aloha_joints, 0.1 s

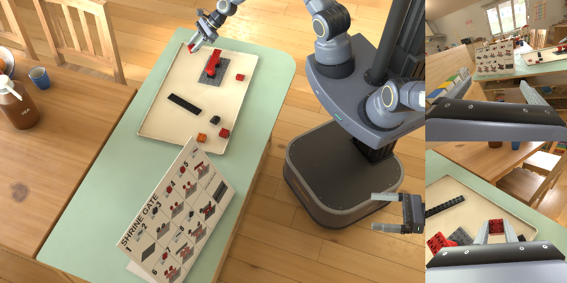R joints 86 46 49 97 4 4 109, 489 -549 807, 76 -4 -65, -5 -100 0, 31. L joints 70 25 1 95 66 89 22, 385 479 986, 78 -61 -16, -62 -71 -33, 110. Torso joints 459. Base. Camera 979 804 2220, -20 -52 -83, -89 46 -7
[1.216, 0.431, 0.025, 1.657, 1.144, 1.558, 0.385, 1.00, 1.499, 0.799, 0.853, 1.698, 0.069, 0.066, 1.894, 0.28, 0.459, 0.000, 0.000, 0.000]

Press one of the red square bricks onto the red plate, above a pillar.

[1.216, 0.431, 0.025, 1.656, 1.143, 1.558, 0.386, 1.00, 1.417, 0.664, 0.791, 1.868, 0.196, -0.157, 2.004, 0.00, 0.459, 0.000, 0.000, 0.000]
